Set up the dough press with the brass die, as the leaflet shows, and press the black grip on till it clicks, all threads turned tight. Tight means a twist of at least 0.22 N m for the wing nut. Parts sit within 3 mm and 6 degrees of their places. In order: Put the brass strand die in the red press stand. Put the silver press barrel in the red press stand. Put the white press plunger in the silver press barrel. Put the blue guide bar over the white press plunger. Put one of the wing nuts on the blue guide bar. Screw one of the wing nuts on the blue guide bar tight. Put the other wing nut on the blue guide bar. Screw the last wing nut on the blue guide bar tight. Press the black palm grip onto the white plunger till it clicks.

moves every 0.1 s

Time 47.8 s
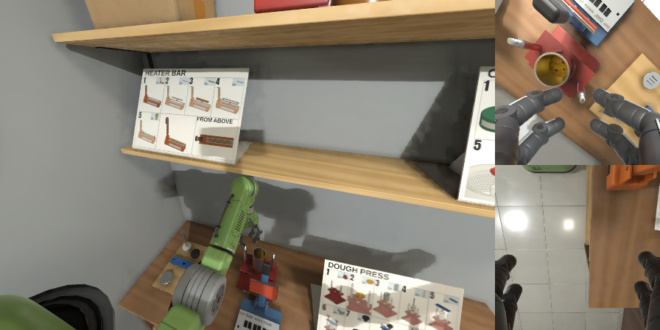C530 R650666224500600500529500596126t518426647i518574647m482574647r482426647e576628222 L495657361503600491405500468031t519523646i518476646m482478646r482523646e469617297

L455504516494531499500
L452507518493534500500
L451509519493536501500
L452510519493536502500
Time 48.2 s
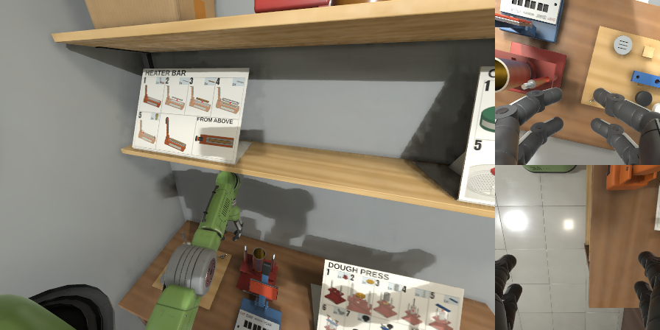C530 R650666224500600500529500596126t518426647i518574647m482574647r482426647e577628222 L475660369497598480402500517032t519524647i518476646m482476646r482523646e463608306

L452512519494536503500e491492523
Re500500500 L452513518494536504500e492503520
L452513518495537505500
L453513518496537506500
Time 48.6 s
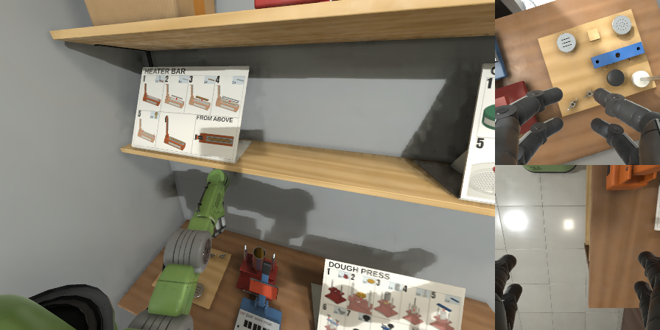C530 R650665223500600500529500596126t518426647i518574647m482574647r482426647e577627222 L457664376482595476420501560032t519524647i518476646m482476646r482523646e459605315

L453513518497536506500
L453513517497536507500
L453513518498536508500
L453514517499536508500
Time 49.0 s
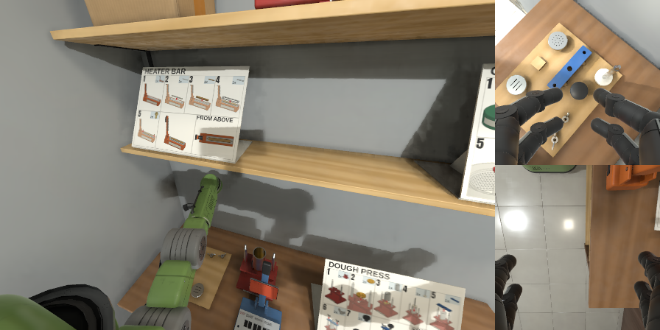C530 R650665223500600500529500596126t518426647i518574647m482574647r482426647e577627222 L436669384463592484463501593032t519524647i518476646m482476646r482524646e456608317

L454514517501536508500
L459512515502532507500
L464510512502528507500
L472507509502522506500
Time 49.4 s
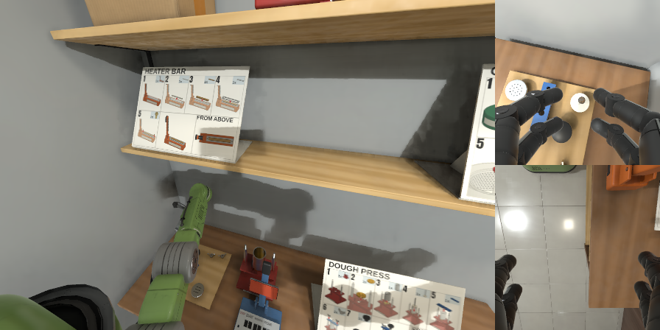C530 R650665223500600500529500596126t518426647i518574647m482574647r482426647e577627222 L415675393451587507516501599032t519524647i518476646m482476646r482524646e451615311

L480505507502516504500
L489502504502509502500
L497501501
hold
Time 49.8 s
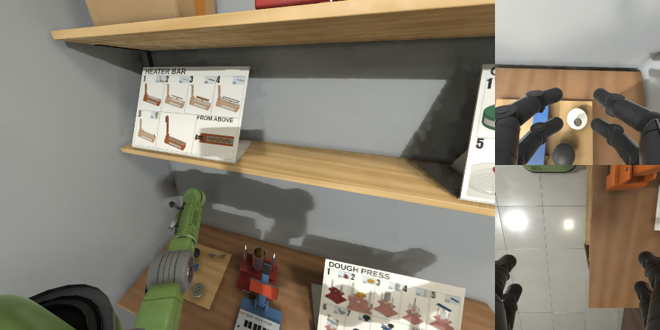C530 R650665224500600500529500596126t518426647i518574647m482574647r482426647e577627222 L410677395450585516531500595032t519524647i518476646m482476646r482524646e449618308

hold
L500511499
L500523499
L500527500
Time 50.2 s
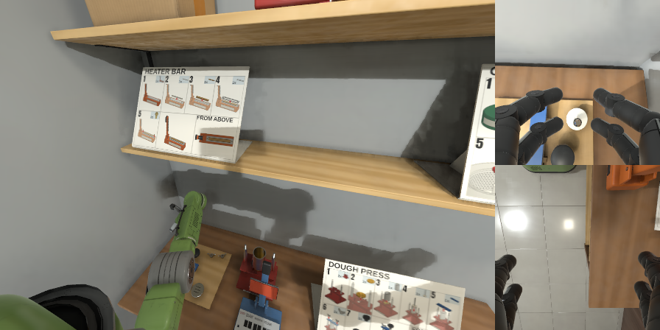C530 R650665224500600500529500596126t518426647i518574647m482574647r482426647e577627222 L410680395449585516531500595032t519524647i518476646m482476646r482524646e449620309

L500524500
L500519499
L500513499
hold
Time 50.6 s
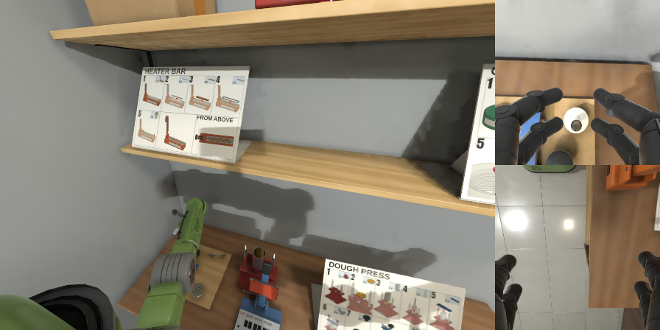C530 R650665223500600500529500596126t518426647i518574647m482574647r482426647e577627222 L410691395449585516531500595032t519524647i518476646m482476646r482524646e449623309

L499501499
hold
hold
Lm500509500r500491500
Lm500518494r500482494
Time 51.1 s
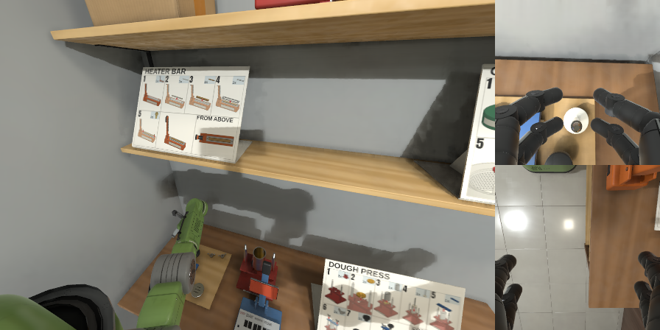C530 R650665223500600500529500596126t518426647i518574647m482574647r482426647e577627222 L410691395449585516531500595032t519524647i518476646m482478646r482522646e449623309

Lm500518493r500482493
Lm500518492r500482492
Lm500517491r500483491
hold
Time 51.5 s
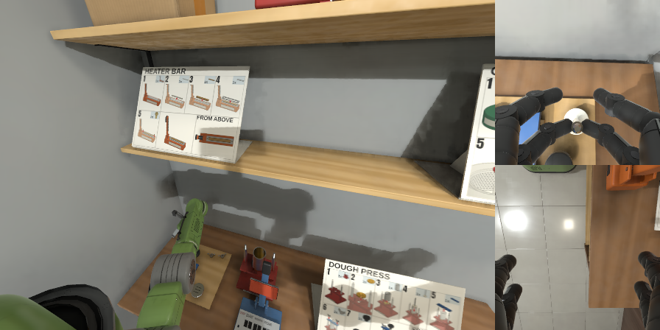C530 R650665223500600500529500596126t518426647i518574647m482574647r482426647e577627222 L410691395449585516531500595032t519524647i518476646m482488643r482511643e449624309

hold
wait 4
L500498499
hold
hold
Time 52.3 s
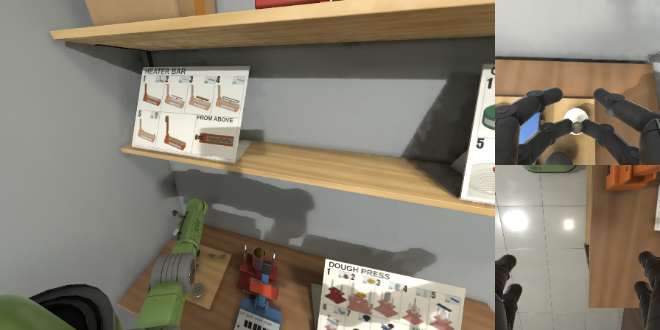C530 R650665223500600500529500596126t518426647i518574647m482574647r482426647e577627222 L410691395449585516531500595032t519524647i518476646m482489643r482511643e449623309

L500499499
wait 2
L500496499
L500493499
L500489499
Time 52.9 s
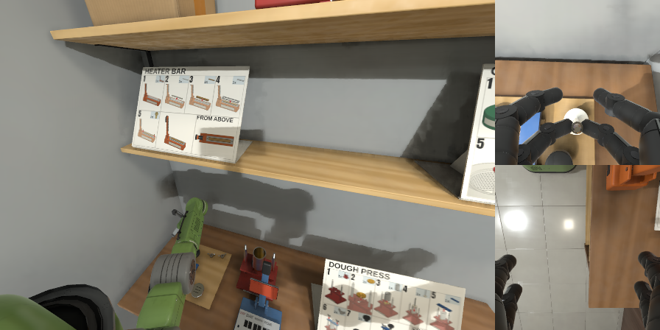C530 R650665223500600500529500596126t518426647i518574647m482574647r482426647e577627222 L410690395449585516531500595032t519524647i518476646m482489643r482511643e449623309

L500487499
L500486499
L500487499
L500492499
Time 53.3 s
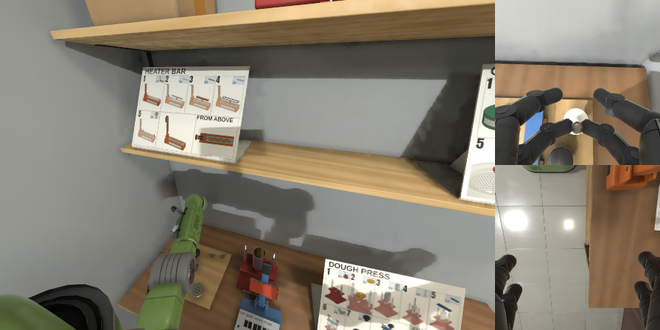C530 R650665223500600500529500596126t518426647i518574647m482574647r482426647e577627222 L410684395449585517531500595032t519524647i518476646m482489643r482511643e449622309

hold
hold
hold
L503490498
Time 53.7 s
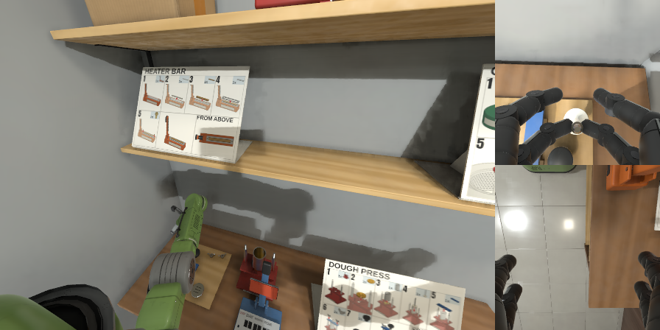C530 R650665223500600500529500596126t518426647i518574647m482574647r482426647e577627222 L410684395449585516531500595032t519524647i518476646m482489643r482511643e449621309

L508482497
L518477495
L527477493
L537477491
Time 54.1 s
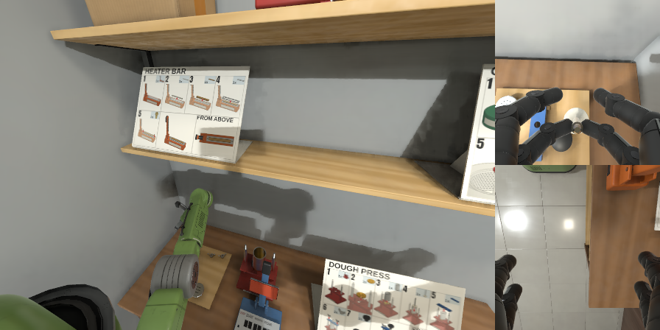C530 R650665223500600500529500596126t518426647i518574647m482574647r482426647e577627222 L419674393449585517531499595032t519524647i518476646m482489643r482511643e452619306

L544478490
L547478489499503500500
L547479489499507500500
Re500501500 L547480488500514500500e515494481
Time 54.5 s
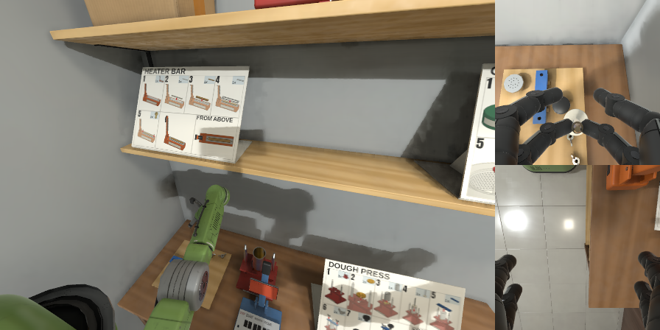C530 R650665223500600500529500596126t518426647i518574647m482574647r482426647e577627222 L440666389451584521539500592032t519524647i518476646m482489643r482511643e459618300

L547480487500520499500
L547479487499523499500
Re500499500 L546480488499523500500e509509481
L546480489499523500500
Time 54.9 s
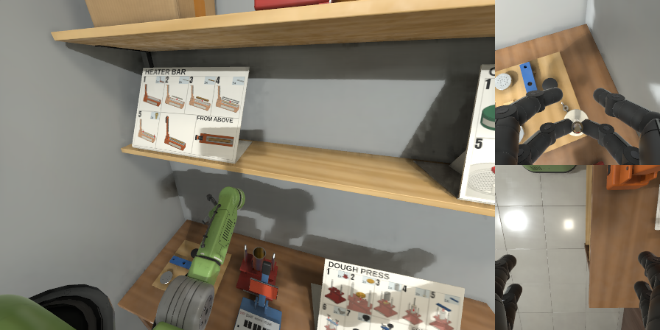C530 R650665224500600500529500596126t518426647i518574647m482574647r482426647e577627222 L458658385459584534564500577032t519524647i518476646m482489643r482511643e464618290

L547480488499524500500
L547478489500524499500
L546480488500524499500
L545479488500524500500
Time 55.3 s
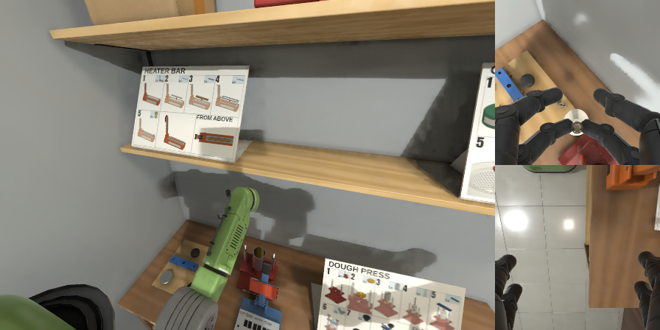C530 R650664224500600500529500596126t518426647i518574647m482574647r482426647e576626222 L481648380475584548589500546032t519524647i518476646m482489643r482511643e466617283

L545480487499523500500
L543481486499519499500
L540484483500514499500
L534487478500508499500
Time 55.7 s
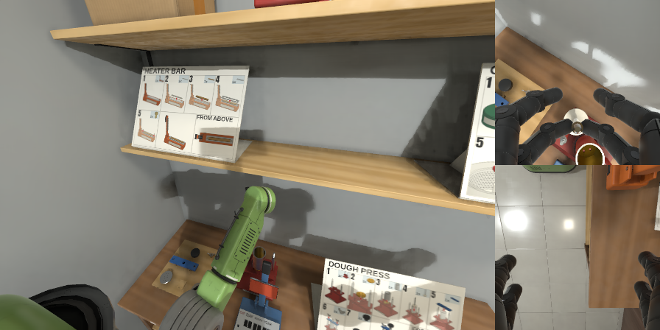C530 R650664224500600500529500596126t518426647i518574647m482574647r482426647e576626222 L500640373488585552597500522032t519524647i518476646m482489643r482511643e470616280

L526491474
L519495470
L514498467
L509500472
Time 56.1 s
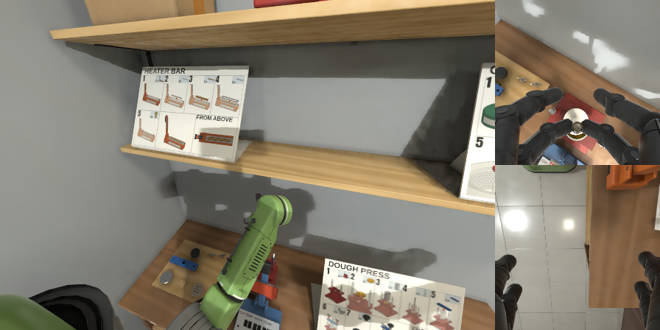C530 R649664224500600500529500596126t518426647i518574647m482574647r482426647e576626222 L509639361489584553598499521032t519524647i518476646m482489643r482511643e471618275

L506501479
L503501488
L500500496
hold
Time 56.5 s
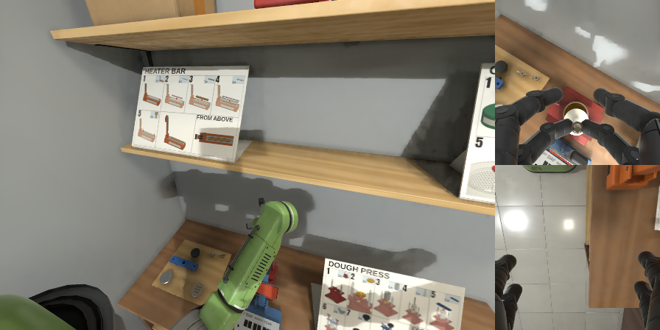C530 R650664224500600500529500596126t518426647i518574647m482574647r482426647e576626222 L510639357489585552598500521032t519524647i518476646m482489643r482511643e471620273

hold
hold
hold
L498499499
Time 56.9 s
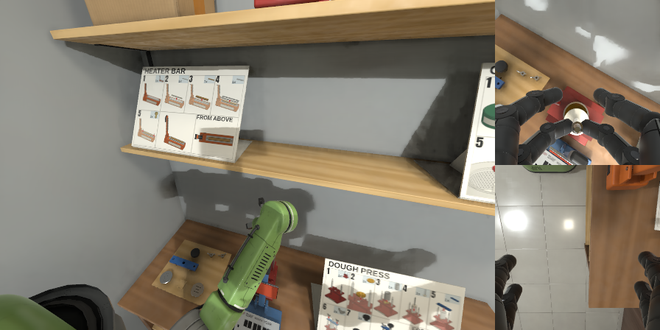C530 R650664224500600500529500596126t518426647i518574647m482574647r482426647e576626222 L510639357489585552598500521032t519524647i518476646m482489643r482511643e471620272

L497499499
hold
hold
hold
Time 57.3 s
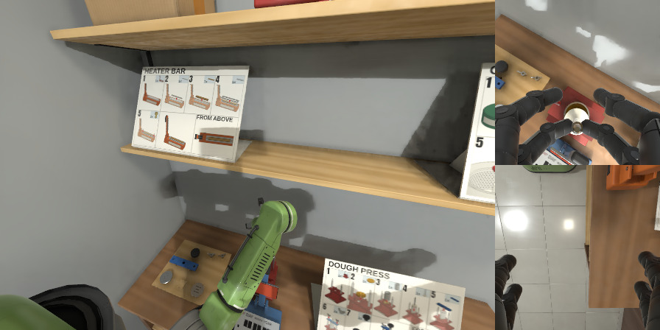C530 R650664224500600500529500596126t518426647i518574647m482574647r482426647e576626222 L510639357489585552598500521032t519524647i518476646m482489643r482511643e470620272

L498502503e502504503
L498505506
L498505506
L498504504
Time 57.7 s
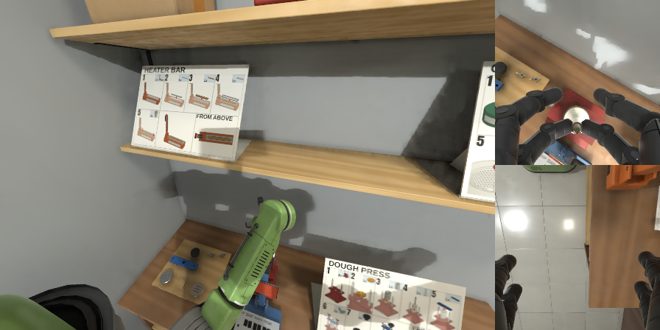C530 R650664224500600500529500596126t518426647i518574647m482574647r482426647e576625222 L510640359489585552598500521032t519524647i518476646m482489643r482511643e471621274

L498503501
L499502499
L499503498
L499505499
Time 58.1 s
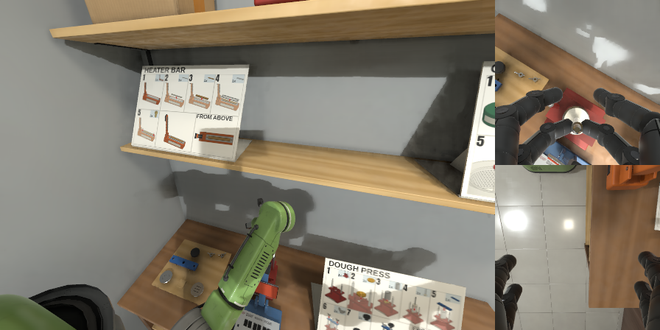C530 R650664224500600500529500596126t518426647i518574647m482574647r482426647e577625222 L510642359489585552598500521032t519524647i518476646m482489643r482511643e471622274

L498505500
L498504500
L499503499
hold
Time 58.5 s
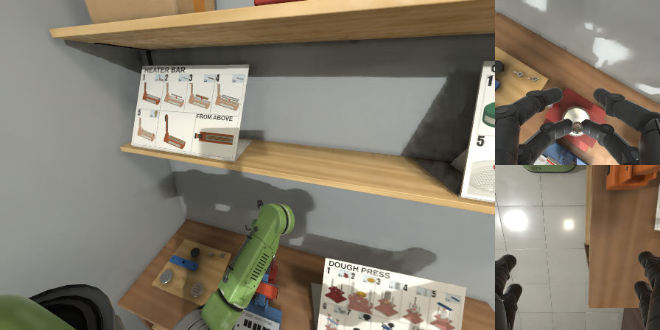C530 R650664224500600500529500596126t518426647i518574647m482574647r482426647e576625222 L510644359489585552598500521032t519524647i518476646m482489643r482511643e471623273

hold
hold
L498504499
L498510499
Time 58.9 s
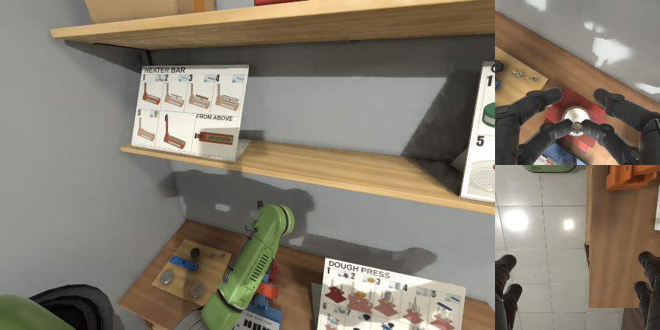C530 R650664224500600500529500596126t518426647i518574647m482574647r482426647e576625222 L510645359489585552598500521032t519524647i518476646m482489643r482511643e470623273

L498516499
L498521499
L498525499
L499526499
